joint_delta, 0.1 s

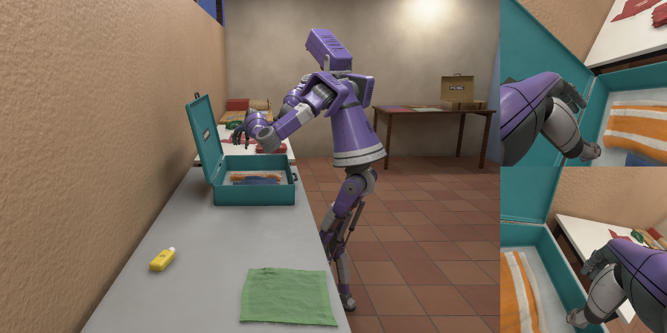R joints 112 18 -119 115 45 -86 125, 463 -34 234, 13 -4 -99, 94 -30 14, 60, tips 15 9 124, 21 84 125, 4 85 125, -12 85 122. L joints 50 46 -38 112 38 -67 28, 517 172 234, 13 -4 -99, -94 30 -14, 60, tips 15 -9 124, 21 -85 125, 3 -85 125, -13 -85 122. Torso joints 507. Base. Camera -716 1727 683, 58 -76 -28, -80 -60 -2

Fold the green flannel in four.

R519546484510461583421502t500499500i500502500m500500500r500501500 L483486505552418424607502t500501500i500500500m501499500r500499500 B500500500
